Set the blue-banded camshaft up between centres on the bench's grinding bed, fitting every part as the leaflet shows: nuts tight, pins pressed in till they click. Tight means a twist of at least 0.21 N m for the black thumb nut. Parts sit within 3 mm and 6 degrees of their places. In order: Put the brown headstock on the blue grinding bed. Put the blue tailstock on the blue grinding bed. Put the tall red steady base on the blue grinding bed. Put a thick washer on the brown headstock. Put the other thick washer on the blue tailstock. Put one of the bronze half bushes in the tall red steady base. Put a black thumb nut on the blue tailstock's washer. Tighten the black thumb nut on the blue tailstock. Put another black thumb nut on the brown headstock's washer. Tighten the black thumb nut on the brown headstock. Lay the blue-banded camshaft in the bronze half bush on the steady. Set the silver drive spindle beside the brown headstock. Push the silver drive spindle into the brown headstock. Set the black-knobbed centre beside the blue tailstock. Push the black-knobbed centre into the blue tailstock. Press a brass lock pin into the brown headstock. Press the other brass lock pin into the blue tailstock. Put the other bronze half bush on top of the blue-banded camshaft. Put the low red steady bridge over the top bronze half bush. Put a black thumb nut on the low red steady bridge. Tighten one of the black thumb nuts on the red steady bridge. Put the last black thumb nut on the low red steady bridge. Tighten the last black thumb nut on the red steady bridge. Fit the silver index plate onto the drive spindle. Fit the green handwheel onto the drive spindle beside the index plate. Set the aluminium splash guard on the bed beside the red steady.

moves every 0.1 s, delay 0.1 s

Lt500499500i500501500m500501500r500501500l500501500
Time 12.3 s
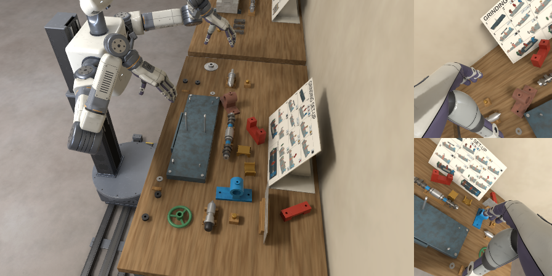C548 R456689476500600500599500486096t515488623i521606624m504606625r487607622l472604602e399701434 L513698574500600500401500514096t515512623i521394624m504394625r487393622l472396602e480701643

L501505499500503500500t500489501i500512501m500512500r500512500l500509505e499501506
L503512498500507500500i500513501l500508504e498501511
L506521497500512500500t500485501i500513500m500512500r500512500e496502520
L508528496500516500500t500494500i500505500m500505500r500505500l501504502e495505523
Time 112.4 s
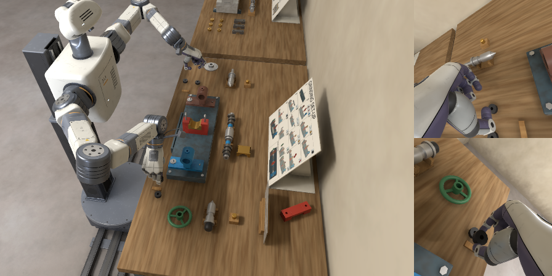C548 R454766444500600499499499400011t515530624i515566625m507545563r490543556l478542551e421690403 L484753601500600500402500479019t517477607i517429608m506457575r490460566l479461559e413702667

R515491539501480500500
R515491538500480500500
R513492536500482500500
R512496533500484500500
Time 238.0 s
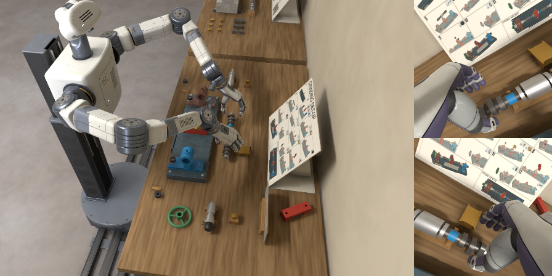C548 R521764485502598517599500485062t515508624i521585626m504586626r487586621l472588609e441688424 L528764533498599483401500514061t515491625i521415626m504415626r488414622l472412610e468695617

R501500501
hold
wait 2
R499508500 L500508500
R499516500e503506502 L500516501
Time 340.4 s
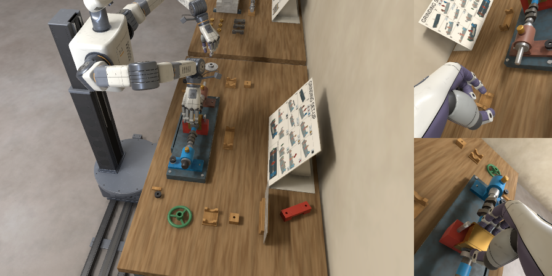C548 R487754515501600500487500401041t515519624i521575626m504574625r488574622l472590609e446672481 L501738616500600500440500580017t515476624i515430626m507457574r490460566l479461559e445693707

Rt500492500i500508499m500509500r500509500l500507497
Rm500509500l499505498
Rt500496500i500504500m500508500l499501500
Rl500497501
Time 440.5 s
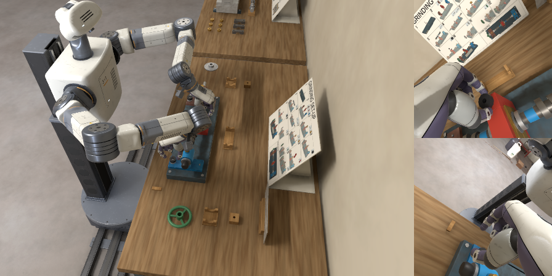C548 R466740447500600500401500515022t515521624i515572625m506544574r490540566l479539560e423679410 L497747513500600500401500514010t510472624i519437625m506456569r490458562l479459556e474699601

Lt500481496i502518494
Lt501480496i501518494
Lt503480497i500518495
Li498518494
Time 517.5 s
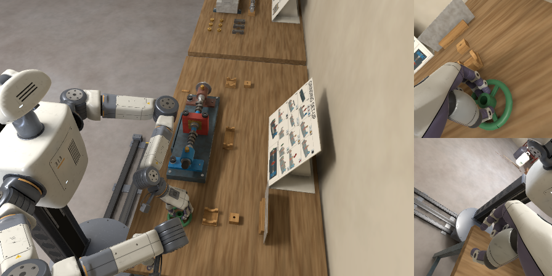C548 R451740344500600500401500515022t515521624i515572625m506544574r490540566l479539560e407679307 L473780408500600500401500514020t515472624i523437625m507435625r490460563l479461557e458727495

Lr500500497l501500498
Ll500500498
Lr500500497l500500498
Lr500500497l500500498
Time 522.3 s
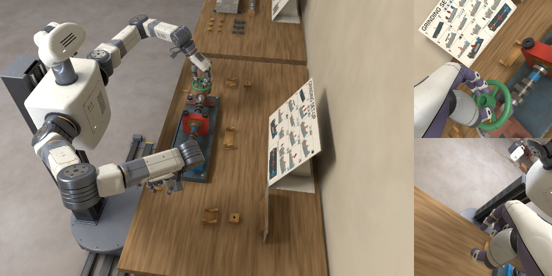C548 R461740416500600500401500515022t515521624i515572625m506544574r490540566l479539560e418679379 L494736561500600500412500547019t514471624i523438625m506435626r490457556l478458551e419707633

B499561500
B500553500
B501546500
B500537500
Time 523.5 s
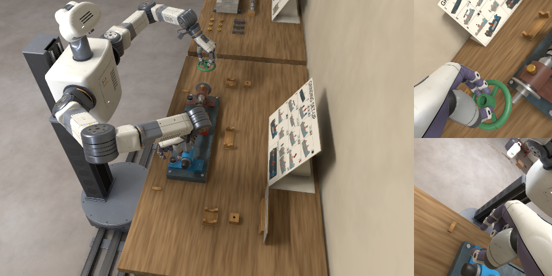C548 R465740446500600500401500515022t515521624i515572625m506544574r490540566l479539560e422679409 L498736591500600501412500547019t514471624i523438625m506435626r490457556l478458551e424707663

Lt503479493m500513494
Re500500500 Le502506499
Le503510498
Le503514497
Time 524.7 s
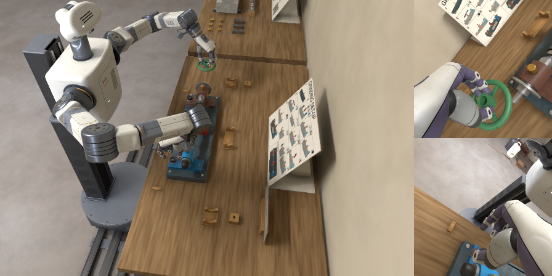C548 R465740446500600500401500515022t515521624i515572625m506544574r490540566l479539560e422679409 L498736591500600500412500547019t515471624i524438625m506436625r490457556l478458551e428722660

Le510527488
L500501500499500501500e508525489
L500503501496499502500e502516494
L501505503492497504500
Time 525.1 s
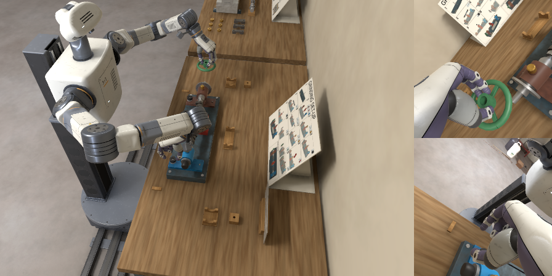C548 R466740446500600500401500515022t515521624i515572625m506544574r490540566l479539560e422679409 L498736591499600498412500547019t515471624i524438625m506436625r490457556l478458551e430731656

L501507505488496506500
L501509506484495508500
L501510507483495508500
L501511506482494508500
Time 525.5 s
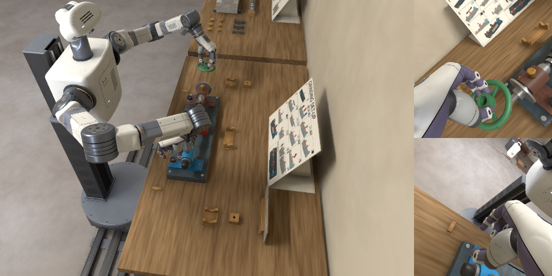C548 R466740446500600500401500515022t515521624i515572625m506544574r490540566l479539560e422679409 L498740593490597479409500541019t515471624i524438625m506436625r490457556l478458551e425733659

L501511506483494508500
L501512506482494508500
L501512507483495508500e484514501
L501512507482495508500
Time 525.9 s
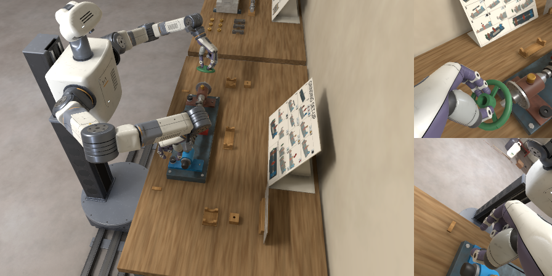C548 R465740446500600500401500515022t515521624i515572625m506544574r490540566l479539560e422679409 L498744594483588456406499534019t515471624i523438625m506436625r490457556l478458551e418736660

L501511506483495508500
L501512506482494508500
L501512506483494508500
L500513506483494508500
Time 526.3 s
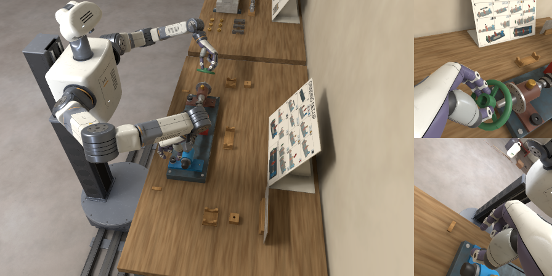C548 R466740446500600500401500515022t515521624i515572625m506544574r490540566l479539560e422679409 L499748596478573435404496528019t515471624i523438625m506436625r490457556l478458551e413744658

L500513506483495509500
L500513505482495509500
L501513505482495508500
L500513505482494508500
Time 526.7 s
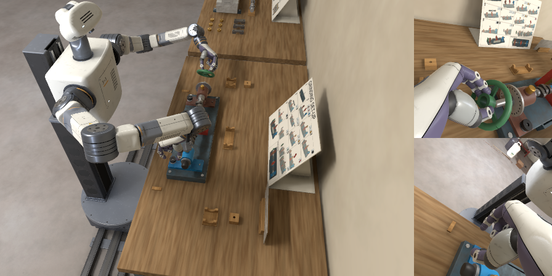C548 R466740446500600500401500515022t515521624i515572625m506544574r490540566l479539560e422679409 L499752597476552418403491522019t515471624i523438625m506436625r490457556l478458551e409752655

L500513505483494508500
L500513504483495508500
L500513504483495508500
L500514504483495508500
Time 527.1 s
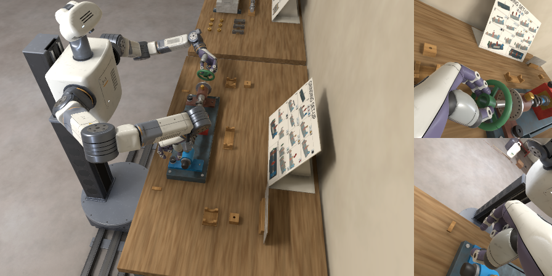C548 R465740446500600500401500515022t515521624i515572625m506544574r490540566l479539560e422679409 L499756599478529407403485518019t515471624i523438625m506436625r490457556l478458551e406760650

L499513503483495508500
L499512500484495508500t501479493i499507498m499512495
L498511496485495507500
L498510491487496506500
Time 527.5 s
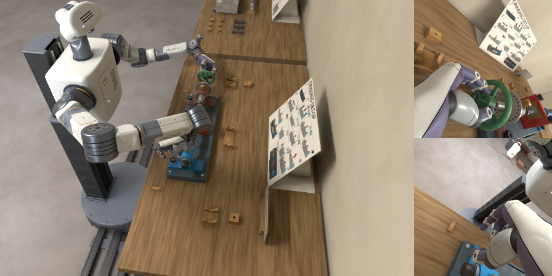C548 R466740446500600500401500515022t515521624i515572625m506544574r490540566l479539560e422679409 L499760599483509402403479515019t515471624i524438625m506436625r490457556l478458551e403766646

L497506486492498504500
L497502484496499502500
L498500489
hold
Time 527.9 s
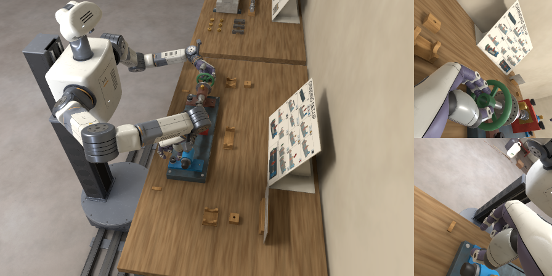C548 R466740446500600500401500515022t515521624i515572625m506544574r490540566l479539560e422679409 L498762594486498401404476515019t515471624i524438625m505436625r490457556l478458551e399771641

hold
hold
L500500499
L500500497500499500500
L499499496
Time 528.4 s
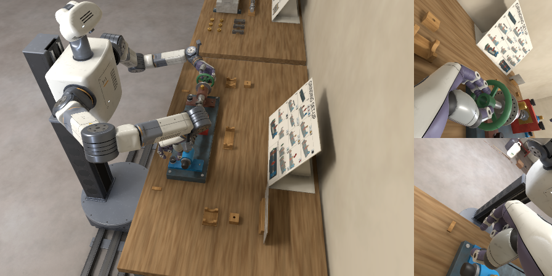C548 R466740446500600500401500515022t515521624i515572625m506544574r490540566l479539560e422679409 L498762593486498401404476514019t515471624i524438625m505436625r490457556l478458551e399771641

L499499495499498500500
L499499495
L499500494
L499499494
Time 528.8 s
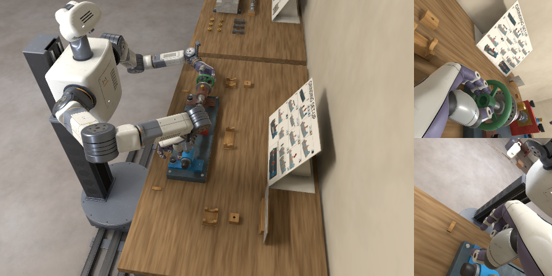C548 R466740446500600500401500515022t515521624i515572625m506544574r490540566l479539560e422679409 L498761591488497401404476513019t515471624i524438625m505436625r490457556l478458551e398772640

L499500494
L499500494
L499500494
L499500493
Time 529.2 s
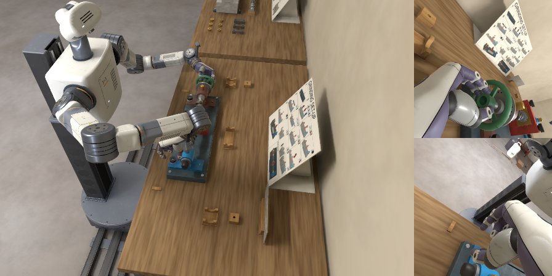C548 R466740446500600500401500515022t515521624i515572625m506544574r490540566l479539560e422679409 L497762589488497401404476513019t515471624i524438625m505436625r490457556l478458551e398772640

L499500493
L499500494
L499499494
L499499494
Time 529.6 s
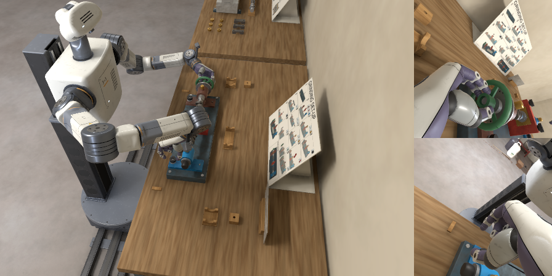C548 R466740446500600500401500515022t515521624i515572625m506544574r490540566l479539560e422679409 L497762587488497401404476513019t515471624i524438625m505436625r490457556l478458551e398773639

L499500494
L499500494
L499500494
L499500495
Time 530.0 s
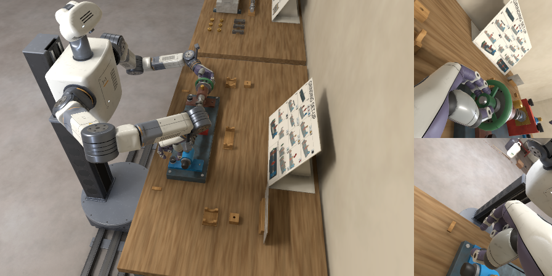C548 R466740446500600500401500515022t515521624i515572625m506544574r490540566l479539560e422679409 L496761584487497401404476513019t515471624i524438625m505436625r490457556l478458551e397773639

L500500497
hold
hold
L500500499
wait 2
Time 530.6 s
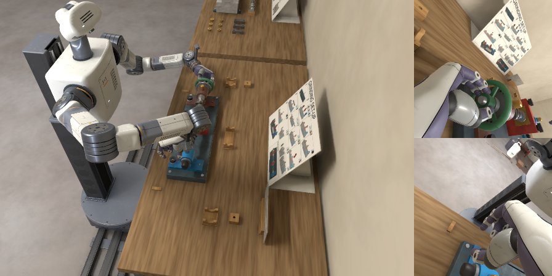C548 R465740446500600500401500515022t515521624i515572625m506544574r490540566l479539560e422679409 L497762584488497401404476513019t515471624i524438625m505436625r490457556l478458551e397773638

hold
Lt500480494i499508498m500511496
Lt500490497i499504499m500506498
Lt500501500i500499500m500499500
Lt500502500i500497500m500498500
Lt500504500i500495500m500496500
Lt500508500i500490500m500492500r500502502l500501502
Lt501509500i500492500m501493500r500501504l500501503
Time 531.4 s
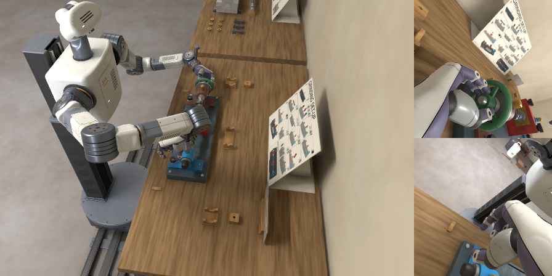C548 R465740446500600500401500515022t515521624i515572625m506544574r490540566l479539560e422679409 L496761584488497401404476513026t514474624i524434625m505432625r490457556l478458551e397773638

Lt501508500m501496500r500502507l501502506
Lt501506500
Lr500500504l500500503
Lr500500502l500500502
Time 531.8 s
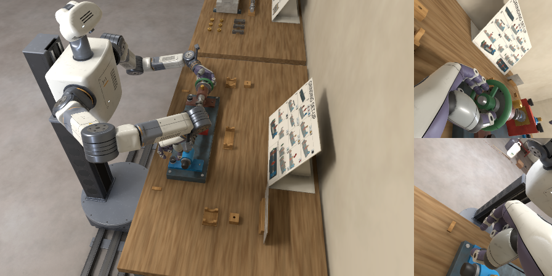C548 R465740446500600500401500515022t515521624i515572625m506544574r490540566l479539560e422679409 L497762584487497401404476513040t515482624i524427625m506427625r490459563l479461557e397773638

L501500505t500501501r500500502l500500502
L502500513t500500501l501501502
L502500520t500497500
L502501521r500501501
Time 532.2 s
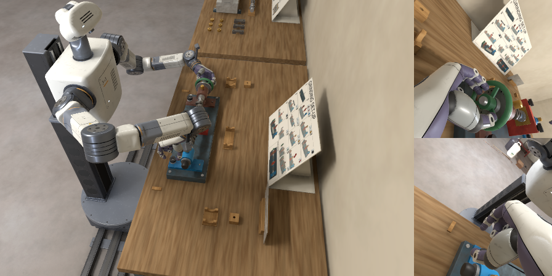C548 R465740446500600500401500515022t515521624i515572625m506544574r490540566l479539560e422679409 L497761586488497401404476513041t515483625i524427625m506427625r490459565l478461559e398773639

L502501516t499497500
L501500508
hold
L500500500
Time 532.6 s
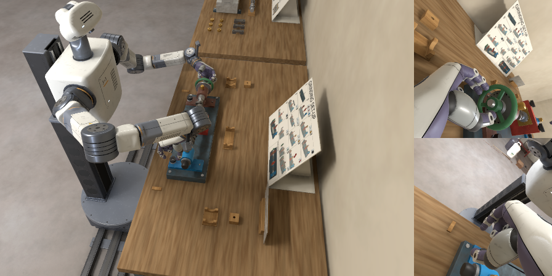C548 R466740446500600500401500515022t515521624i515572625m506544574r490540566l479539560e422679409 L497762592488497401404476513038t515480625i524427625m506427625r490460566l479461559e398772640

hold
hold
Rt500496501i500506501m500500505
Rt500486502i501513502m499506525
Rt500475500i503525500m498531545
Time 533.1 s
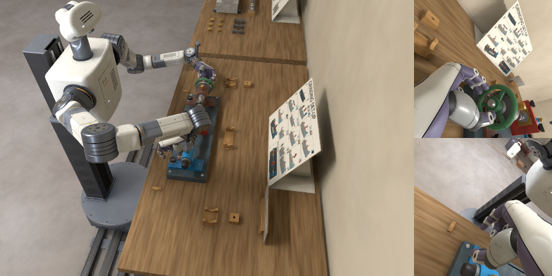C548 R465740446500600500401500515030t514516625i516579627m505543583r490540566l479539560e422679409 L498762592488497401404476513038t515480625i524427625m506427625r490460566l479461559e398772640

Rt501472498i505524499m500556543
Rt501480497i504517498m501556524
Ri505509498m501532505
Rm501513500
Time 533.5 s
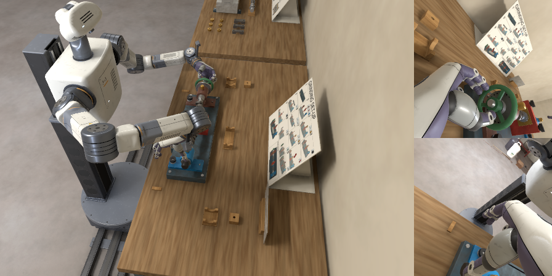C548 R465740446500600500401500515096t515489623i521603625m506602625r490540566l479539560e422679409 L498762592488497401404476513038t515480625i524427625m506427625r490460566l479461559e398772640

hold
Rm500503500
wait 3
R505500500500495500500t500508501i500497500m500495500 L500495502504500499500
R510500500500490500500t500517501i500489500m500488500 L501490503509501498500
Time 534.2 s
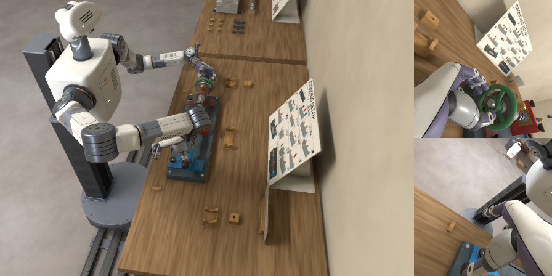C548 R466740446500600500401500515096t515488623i523603625m506606625r490540566l479539560e423679409 L497762592488497401404476513038t515480625i524427625m506427625r490460566l479461559e398771640

R515501500500486500500m500488500 L502485505514502496500
R518501501500484500500t500513500i501493499m500488500 L502483506517502496500
R520501501500482500500t499514500i501492499m500488500 L501480507518502495500
R520501501500480500500t499515500i500489500m500488500 L501479507519502495500
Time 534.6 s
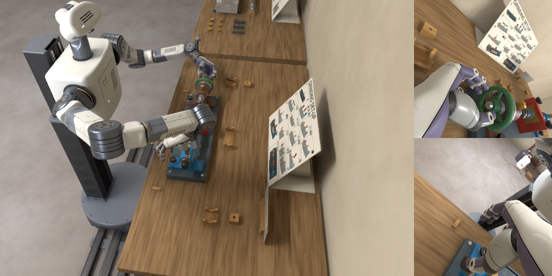C548 R472741446499600500400499495070t515507624i524592625m506591625r490540566l479539560e429679415 L498757594486517402403479511038t515480625i524427625m506427625r490460566l479461559e401763648

R521501501500479500500t500514500i500489500m500488500 L501479507519503495500
R521501501500480500500t500510500i500488500m500488500e515493520 L501479507520503495500
R521501501499480500500t500508500i500488500m500488500e514489522 L501480506519503495500
R521500501499480499500t500507500i500488500m500488500e512490520 L501479506520502495500
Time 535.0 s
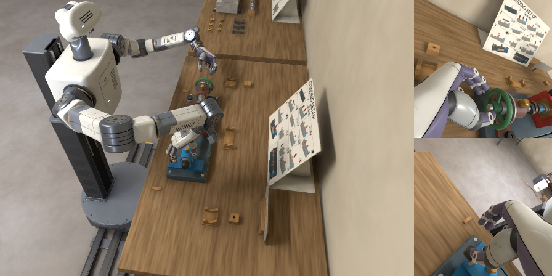C548 R480741447499600500405499469039t515523624i524577626m506576625r490540566l479539560e435677422 L498750597484542411402483509038t515480625i524427625m506427625r490460566l479461559e405751656

R522500501500479499500t500502500i500495500m500495500 L501480506519502495500
R521501500500480499500t500502500i500495500m500495500 L501479506519502495500
R521502500500480500500t501507498i499495499m500496499r500500499l500500499 L501480505519503495500
R521501501500480500500t500502500i500497500m500498500r499500500l501500500 L501479505520503495500
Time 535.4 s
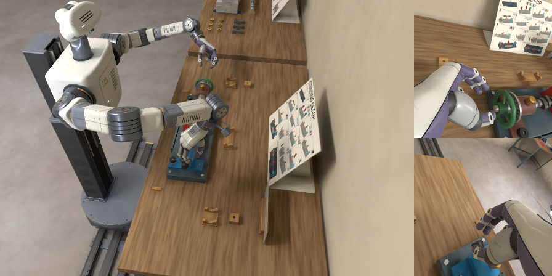C548 R488741447499600500417499444025t515527624i524567626m506567625r490540566l479539560e439677428 L499742600486565425401487508038t515480625i524427625m506427625r490460566l479461559e409738662

R521501501500480500500t501509498i499495499m500496499r500500499l500500499 L501481505519503495500
R521501501500480499500t500497501i500501500m500501500r500500501l501500500 L501480504519503495500
R521501501500479499500m500501500l500499500 L501480504519503495500
R521501501500479499500l500500501 L500480505519502495500
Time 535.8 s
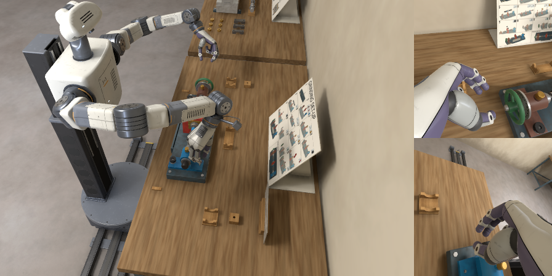C548 R496742447499600500436500423017t515532624i523564625m506564625r490540566l479539559e442677432 L499735602488583446401492510038t515480625i524427625m506427625r490460566l479461559e412723666

R522501501499480500500 L500481505519502495500
R521501501499480500500 L500482505519502495500
R521501501500480500500 L501482504519503495500
R521501500500480499500 L501482504520503495500
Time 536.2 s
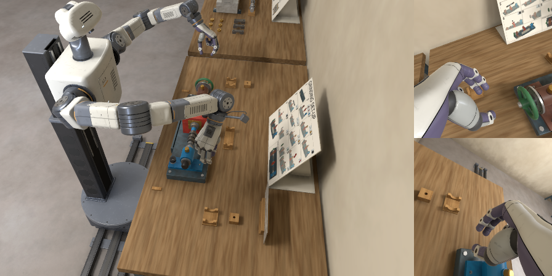C548 R505742448499600499459499409022t515528624i523566625m506565625r490540566l479539560e444678435 L499729605493595469401496511038t515480625i524427625m506427625r490460566l479461559e419720664

R521501500500480499500 L501482504519503495500
R521501501500479499500 L500484503517502496500
R521501502500479500500 L500487503513502497500
R521501502500480500500 L500491502510501497500
